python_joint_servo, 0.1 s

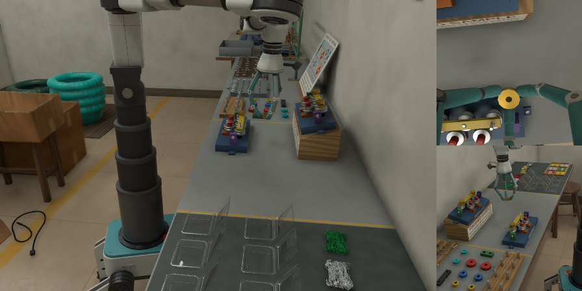R joints 91 40 -107 127 81 -76 -130, 443 -85 135, -3 2 -100, -79 -61 1, 23, tips 0 -18 198, 14 9 199, -17 10 199. Torso joints 397. Base. Camera 102 -1157 544, 15 89 -42, 99 -16 0
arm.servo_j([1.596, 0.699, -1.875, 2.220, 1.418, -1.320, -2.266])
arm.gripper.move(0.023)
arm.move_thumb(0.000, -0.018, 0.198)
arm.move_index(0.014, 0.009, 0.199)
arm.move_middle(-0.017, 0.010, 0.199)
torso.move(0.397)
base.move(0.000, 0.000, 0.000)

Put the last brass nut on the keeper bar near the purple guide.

arm.servo_j([1.563, 0.607, -1.901, 2.293, 1.364, -1.303, -2.442])
arm.gripper.move(0.008)
arm.move_thumb(0.000, -0.007, 0.195)
arm.move_index(-0.003, 0.002, 0.193)
arm.move_middle(0.001, 0.000, 0.192)
